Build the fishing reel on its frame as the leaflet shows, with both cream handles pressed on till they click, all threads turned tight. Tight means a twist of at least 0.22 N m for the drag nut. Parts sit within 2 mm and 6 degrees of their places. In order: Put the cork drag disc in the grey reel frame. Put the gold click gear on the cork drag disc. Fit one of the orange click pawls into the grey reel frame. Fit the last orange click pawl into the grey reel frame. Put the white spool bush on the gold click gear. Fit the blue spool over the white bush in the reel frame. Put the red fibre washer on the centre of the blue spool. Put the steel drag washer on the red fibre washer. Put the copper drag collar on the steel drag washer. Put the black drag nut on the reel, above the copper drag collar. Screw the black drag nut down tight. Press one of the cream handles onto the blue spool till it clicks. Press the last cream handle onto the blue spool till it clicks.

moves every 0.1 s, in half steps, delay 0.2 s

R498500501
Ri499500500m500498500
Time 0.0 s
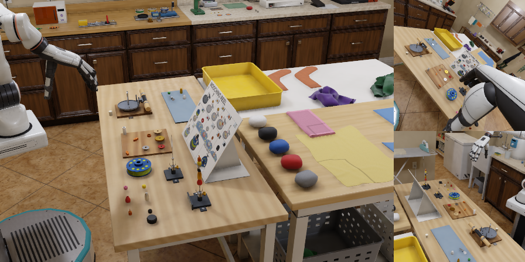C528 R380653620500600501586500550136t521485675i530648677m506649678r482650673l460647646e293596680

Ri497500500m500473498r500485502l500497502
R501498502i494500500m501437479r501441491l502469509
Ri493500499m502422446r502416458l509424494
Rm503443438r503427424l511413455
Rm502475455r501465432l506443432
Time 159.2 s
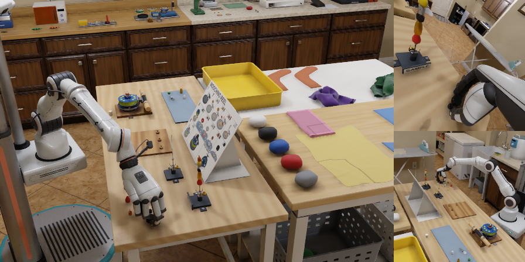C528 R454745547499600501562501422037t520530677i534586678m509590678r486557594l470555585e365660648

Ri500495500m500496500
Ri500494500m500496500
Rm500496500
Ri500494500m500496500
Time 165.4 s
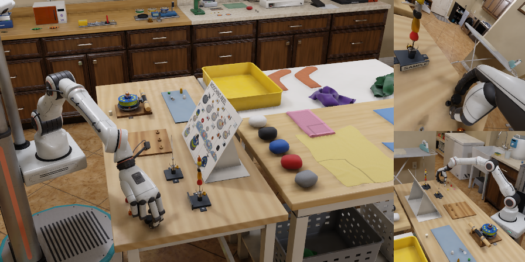C528 R452745546499600501562501422045t521533677i533600678m509599678r486557594l470556584e364659648

Rt500504500m500495500
Rt500504500i500495500m500495500
Rt500505500i500495500m500495500
Rt500505500m500495500
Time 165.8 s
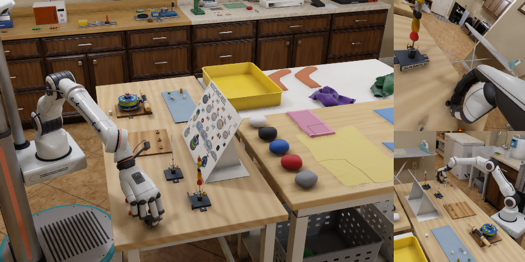C528 R452744546499600501562501422035t522537677i533594678m508593678r486557594l470556584e364659648

Rt500505500i500495500m500495500
Rt500503499i500499500m500499499
Rt500508498i500497499m500498498r499501497l501500498
Rt500513496i499496498m500496497r500500496l501501496
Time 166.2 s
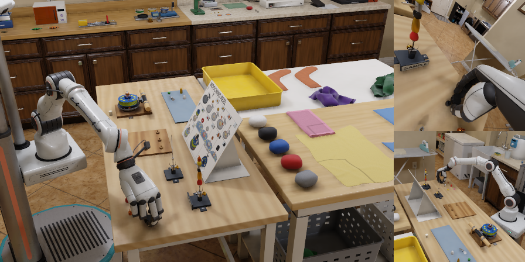C528 R452744546499600501562501422029t522539677i534590678m508589679r486557594l470556584e364659648

Rt501514497i499494498m500495498r500500496
Rt501513497m500494498r500500496l501501496
Ri499493498r500500496l501501497
Rr500500496l500501497
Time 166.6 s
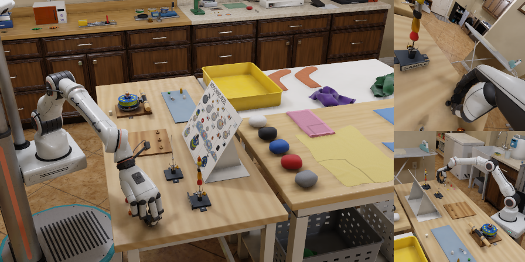C528 R452745546499600501562501422027t521541676i534590678m509589677r486557590l470557580e364659648

Rr500501496l500501497
R498494501
R498484501r499501496l500501497
R498468507499496498500
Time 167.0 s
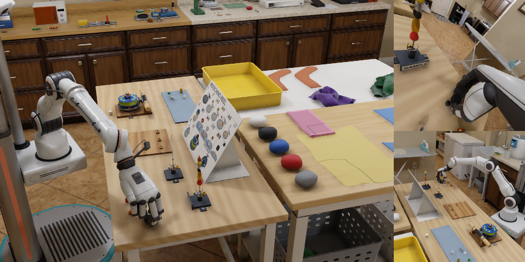C528 R452745546499600501562501422027t521541676i534590678m509589677r486557585l470558576e364659648

R498454517500488500500t502512497r499501496l500501497
R492448536500478500500
R489450558500470500500
R484460578500464500500r500502499l500500499
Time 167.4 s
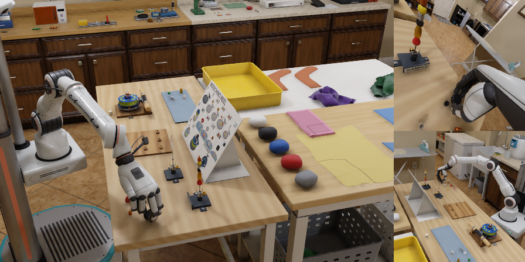C528 R451738548499600500567501426027t521541676i534590678m509589677r486558581l469559573e362655650

R482472589501462502500
R481480595503462500500
R481484597503462500500
R481486595503462500500
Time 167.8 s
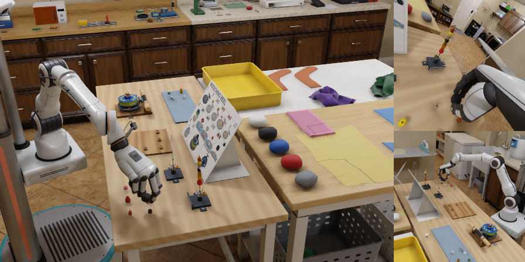C528 R448730565499600499584500446027t522541676i534590678m509589677r486560580l469559572e354646661

R481488597503462500500
R481488597503462500500
R483488596504462502500
R483488596504462502500
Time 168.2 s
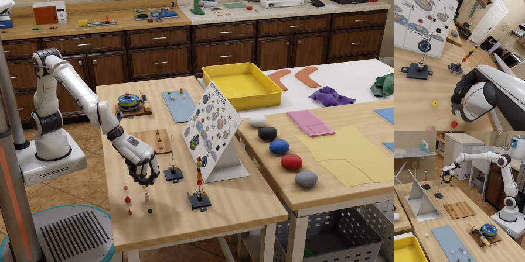C528 R444727586500600498596500472027t522541676i534590678m509589677r486560580l469559572e347640671

R482490599504462502500
R481488600504462502500
R481488597504462502500
R481488597503462500500
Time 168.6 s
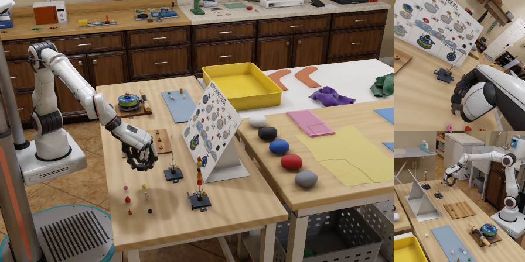C528 R440725606500600498600500500027t522541676i534590678m509589677r486560580l469559572e341636679

R482488599503462500500
R482488599504462502500
R483490596504462502500
R481490595504462502500
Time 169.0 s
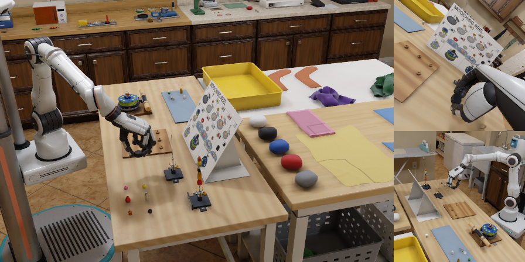C528 R436722627500600498596500528027t522541676i534590678m509589677r486560580l469559572e335634687

R481488597504462502500
R481488597504462502500
R481488595502464503500
R481490597502462503500
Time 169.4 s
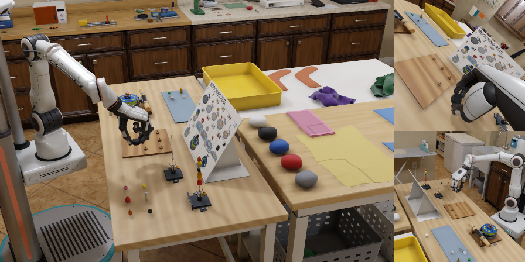C528 R432720647501600499585500553027t522541676i534590678m509589677r486560580l469559572e330633693

R482490599504462502500
R481488597504462502500
R481488595504462502500
R481490595501462502500
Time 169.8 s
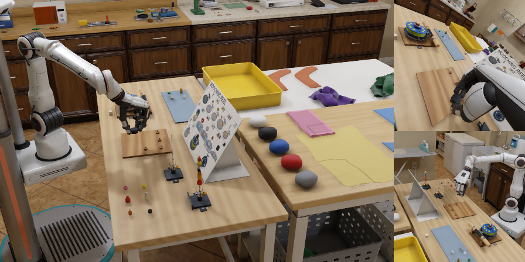C528 R428718668500600499566501575027t522541676i534590678m509589677r486560580l469559572e325633697

R481490595501462502500
R480488596504462502500
R481488597504462502500
R483488596502462503500
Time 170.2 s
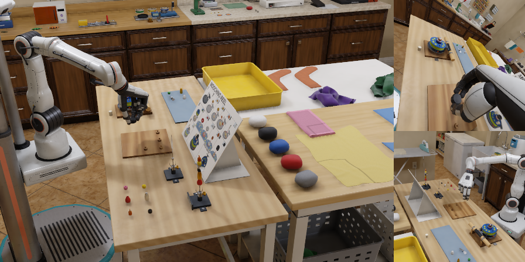C528 R424715688501600498543501590027t522541676i534590678m509589677r486560580l469559572e322633698

R483488596502462503500
R481488595503464500500
R481488597503464500500
R481488595504462502500
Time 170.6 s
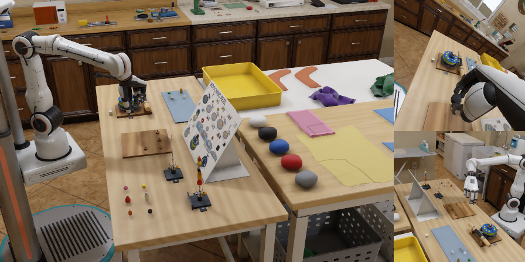C528 R420713709500600498515502599027t522541676i534590678m509589677r486560580l469559572e321633698

R481490595504462502500
R481490595503462500500
R480488596503462500500
R483488596501464502500
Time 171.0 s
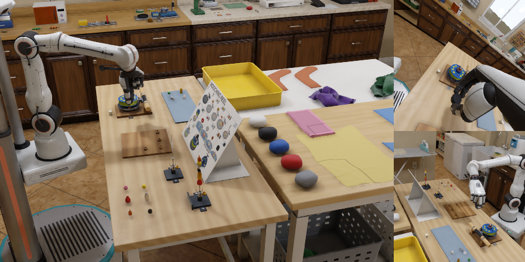C528 R416710729500600499487501599027t522541676i534590678m509589677r486560580l469559572e324633697

R483490596502464503500
R481492595504462502500
R480494596503462500500
R482502586503466500500
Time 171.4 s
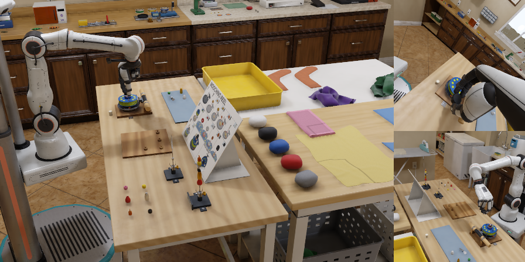C528 R412708749500600499460501592027t522541676i534590678m509589677r486560580l469559572e332633699

R486512568503470500500
R491520547502476503500
R493520530501482502500
R496516518503488500500
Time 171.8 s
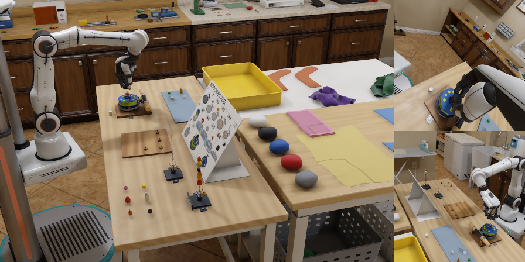C528 R409709766500600499439501579027t522541676i534590678m509589677r486560580l469559572e340634704

R496510511503492500500
R498506507
hold
hold
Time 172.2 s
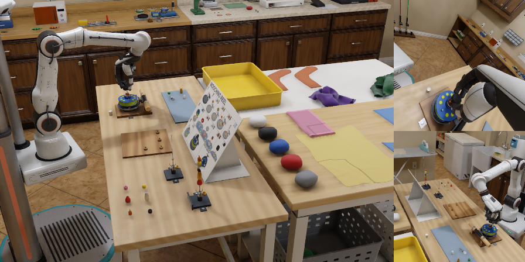C528 R408713770500600499432500573027t522541676i534590678m509589677r486560580l469559572e343635706

hold
hold
hold
hold
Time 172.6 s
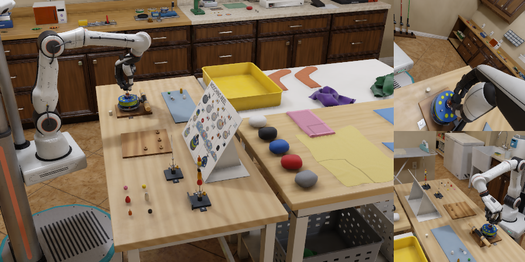C528 R408713770499600500432500573027t522541676i534590678m509589677r486560580l469559572e343635706

R499500498500498500500t502513497i499493498m500495499r500501499
R499500496
hold
R499498496
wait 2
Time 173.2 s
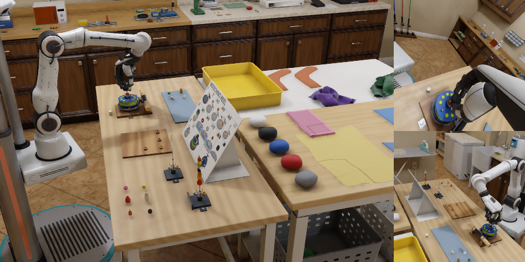C528 R408713770499600500432500573027t522541676i534590678m509589678r486561579l469559572e343635706

R500506500502500499500
R502512503504500499500
R501512502
R502510499
R499508498
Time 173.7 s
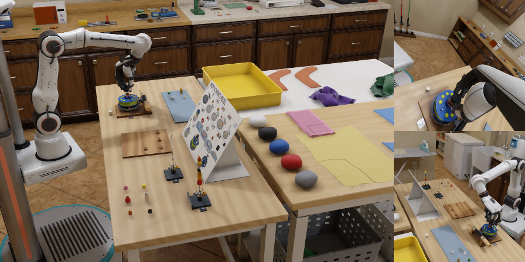C528 R408715770500600501432499573027t522541676i534590678m509589678r486561579l469559572e343635706

R499508498
R499506498
hold
hold
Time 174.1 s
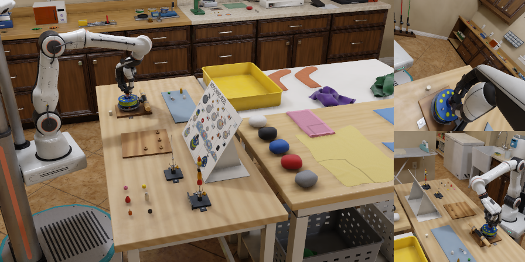C528 R408717771500600502432499573027t522541676i534590678m509589678r486561579l469559572e343635706

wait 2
R499502498500516500500
R499502498500536500500
R498500497502552499500
R498500497502562499500
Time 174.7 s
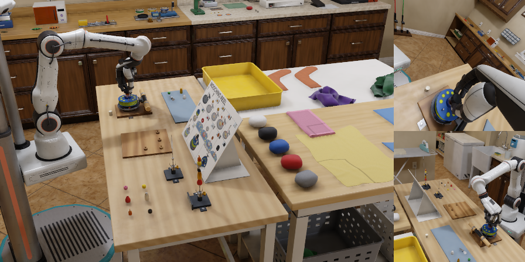C528 R408717771500600501441499581027t522541676i534590678m509589678r486561579l469559572e340634704

R499500496502568499500
R498500497500566497500
R498500497500554497500
R499500498502538499500t503509498i499494499m500496498
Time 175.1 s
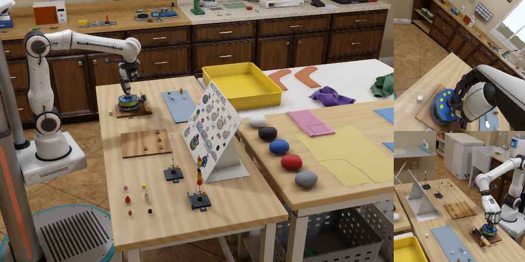C528 R408717770500600501486499599027t521542676i534590678m509589678r486561579l469559572e326633698

R499500498502522499500t501503500i500498500m500498500
Rt500499500i500501500m500501500
Rt500499500i500502500m500501500
Rt500498500i500502500m500502500
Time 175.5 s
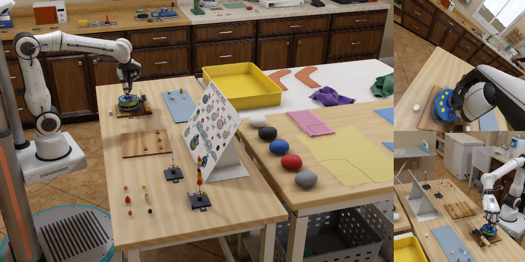C528 R408717770501600501504499600028t521540677i534590678m509590679r486561579l469559572e320633695

Rt500498500i500503500m500503500
Rt500494500i500506500m500508500r500499502l500499502
Rt500491500i500509500m500512499
Rt500493500m500509500r500497509l501497507
Rr500498506l501498504
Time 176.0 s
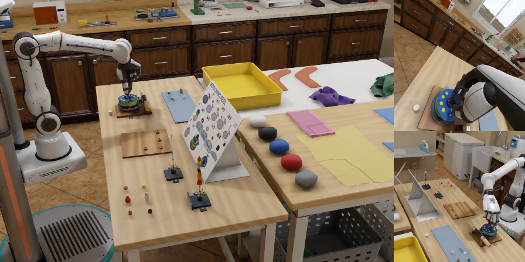C528 R408717770501600501503499600038t521536677i534596678m509596678r486560580l468559573e320633695

Ri499502500l501498508
Rr500498505
R500498500l501499506
R500498507l501500503
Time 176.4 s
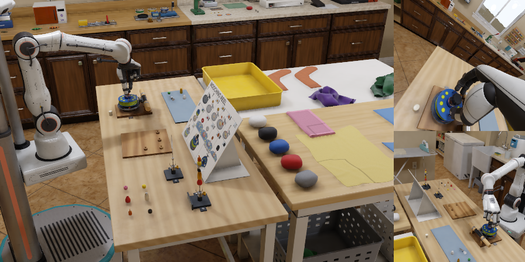C528 R408717770501600501503499600050t521531677i534602678m509603678r486558587l469556580e320633695

R499500516r500500503l501500502
R499500521r500501502
R500500520
R498500511t501502500r500501501
